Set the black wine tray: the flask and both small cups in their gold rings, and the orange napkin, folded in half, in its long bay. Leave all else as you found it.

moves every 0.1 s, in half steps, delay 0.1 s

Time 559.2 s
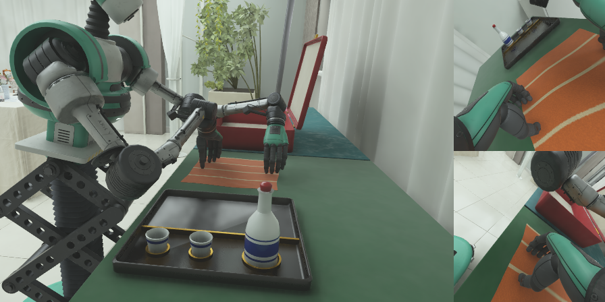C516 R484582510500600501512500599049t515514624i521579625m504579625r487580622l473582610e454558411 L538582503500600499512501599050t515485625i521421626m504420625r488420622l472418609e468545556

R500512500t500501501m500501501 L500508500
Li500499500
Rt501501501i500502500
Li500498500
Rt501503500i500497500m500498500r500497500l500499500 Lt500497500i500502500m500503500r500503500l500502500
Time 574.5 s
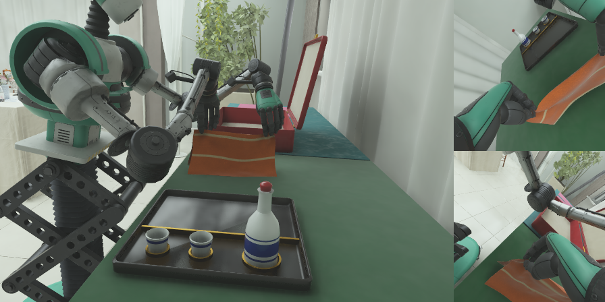C516 R481551504501600501492500600000t515543623i521555626m504553625r487549622l473550609e464547412 L535552507520598502493500600000t514458625i522448626m504450626r488453622l473451610e465544568

R487450485498482501500 L480450517502482486500
R489464488500486500500 L485464513502486489500
R494482495 L492482506
hold
L500500500
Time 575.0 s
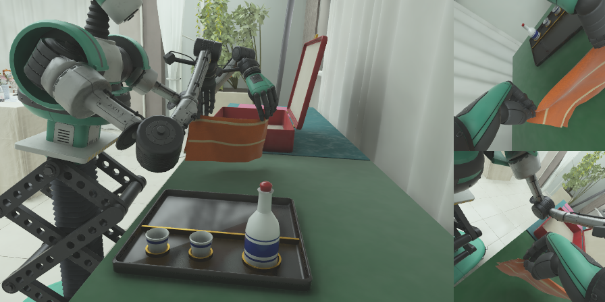C516 R478540500501600500479500598000t515543623i521555626m504553625r487549622l473550609e467542413 L531541511531595507479500598000t514458625i522448626m504450626r488453622l473451610e463544573

hold
hold
B500498497
B501491486
B501480468
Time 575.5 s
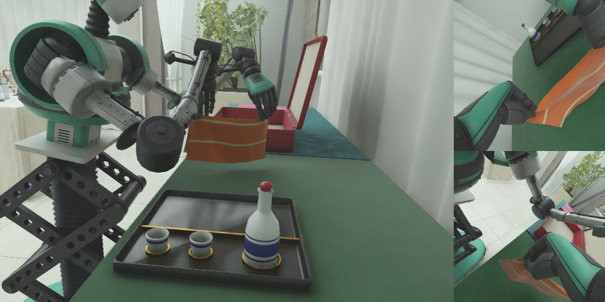C516 R478540500501600500480500598000t515543623i521555626m504553625r487549622l473550609e467542413 L531541511530595506479500598000t514458625i522448626m504450626r488453622l473451610e463544573

B501469451
B501461439
B501457434
R498498497 B501459435
B500465444
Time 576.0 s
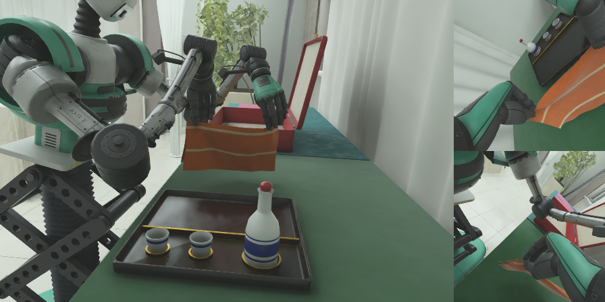C516 R479540469500600500497500600000t515543623i521555626m504553625r487549622l473550609e453542385 L533541471531595501496500600000t514458625i522448626m504450626r488453622l473451610e476544544

B501474458
B501486477
hold
hold
hold
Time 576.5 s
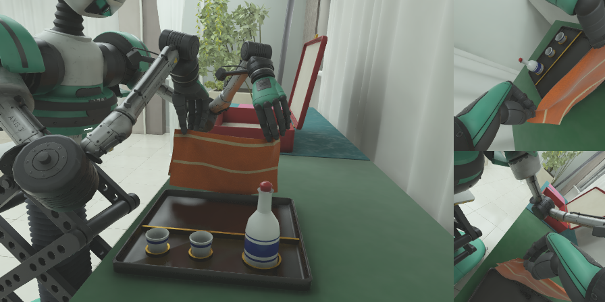C516 R476540446501600501509499600000t515543623i521555626m504553625r487549622l473550609e440542367 L530541441531595498509499600000t514458625i522448626m504450626r488453622l473451610e483544521

hold
hold
hold
hold
hold
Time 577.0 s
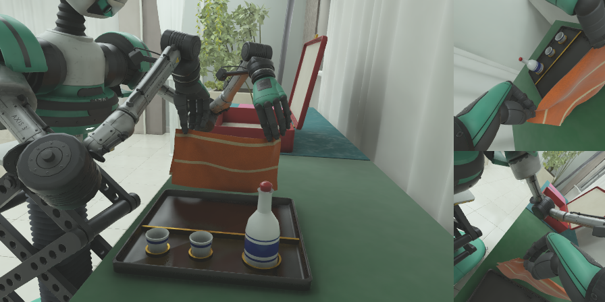C516 R476540447501600500509500600000t515543623i521555626m504553625r487549622l473550609e440542367 L530541442531595498509500600000t514458625i522448626m504450626r488453622l473451610e483544521

hold
hold
hold
hold
hold
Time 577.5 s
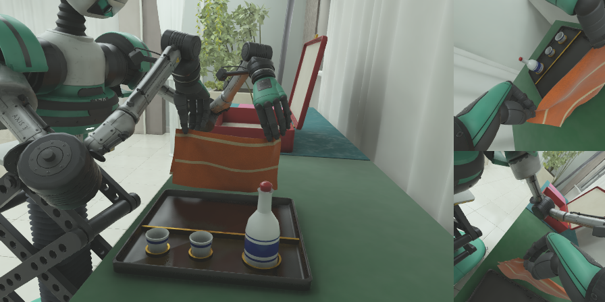C516 R476540447501600500509500600000t515543623i521555626m504553625r487549622l473550609e440542367 L530541442531595497509500600000t514458625i522448626m504450626r488453622l473451610e483544521

hold
R503502483 L505500486
R507504465 L510502470
R507512452 L508510457
R502520452501498502500 L503518453
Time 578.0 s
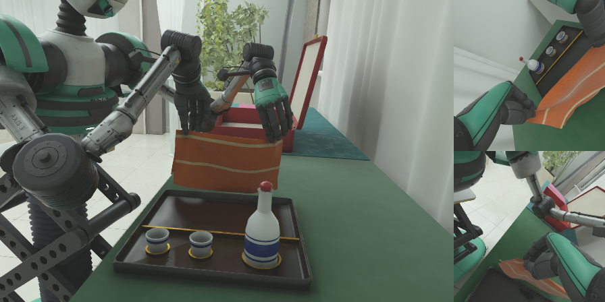C516 R477541445501600500509500600000t515543623i521555626m504553625r487549622l473550609e438542365 L531542440531595497509500600000t514458625i522448626m504450626r488453622l473451610e483543519

R498530460 L499528461
R497538472 L497536472
R498544484497500500500 L499544486
R498550491 L498550491
R499552488 L499550488
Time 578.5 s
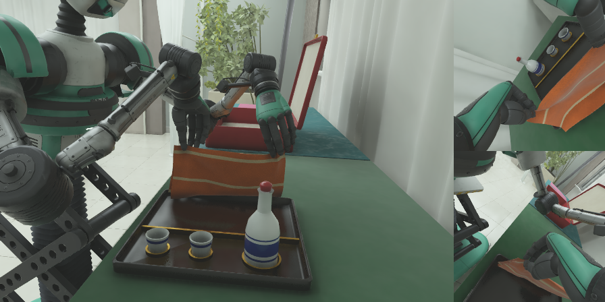C516 R477549436500600500508500600000t515543623i521555626m504553625r487549622l473550609e430546360 L531549431531595498509499600000t514458625i522448626m504450626r488453622l473451610e483545515

R497550480 L497550480
R496544471 L496544468
R499498498 L498486504
hold
hold
